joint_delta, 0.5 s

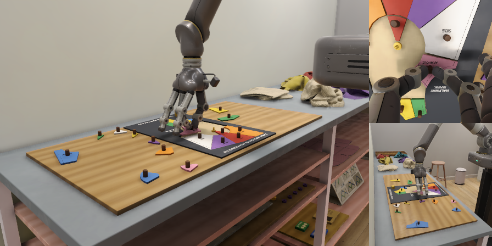R joints 1 49 9 99 -17 37 -96, 615 69 50, 0 5 -100, -12 99 5, 6, tips 0 -16 176, 30 94 177, 0 13 178, -30 98 175. Torso joints 808. Base. Camera -153 670 315, 77 -58 -26, -60 -80 -3

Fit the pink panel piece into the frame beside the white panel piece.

R493504493497501500513494t500508497i500500500m500485494r500500500 B500500500
